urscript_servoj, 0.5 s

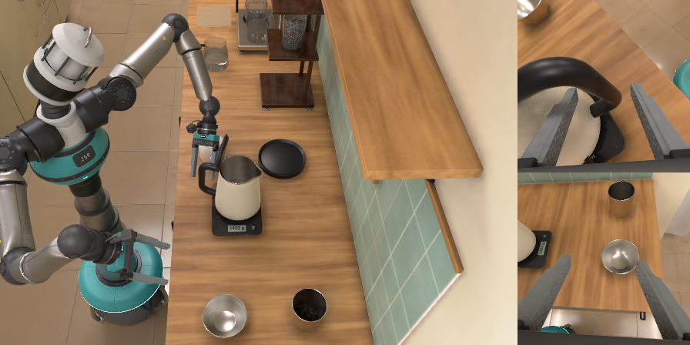R joints 66 30 -27 94 -107 93 3, 527 -80 343, 43 58 -69, 70 -70 -16, 77. L joints 34 112 -73 127 -26 25 -118, 275 278 131, 42 -59 -69, -91 -30 -30, 63. Torso joints 350. Camera 1018 -351 1386, -39 48 -79, 74 67 4
servoj([1.1499, 0.5231, -0.4690, 1.6360, -1.8662, 1.6164, 0.0542]) # right
rq_move(8) # right
servoj([0.5887, 1.9525, -1.2803, 2.2211, -0.4585, 0.4283, -2.0665]) # left
rq_move(55) # left
set_torso([0.350])

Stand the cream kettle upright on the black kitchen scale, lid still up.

servoj([0.7743, 2.2185, -1.4398, 2.1514, -0.3149, 0.7601, -2.2313]) # left
rq_move(31) # left
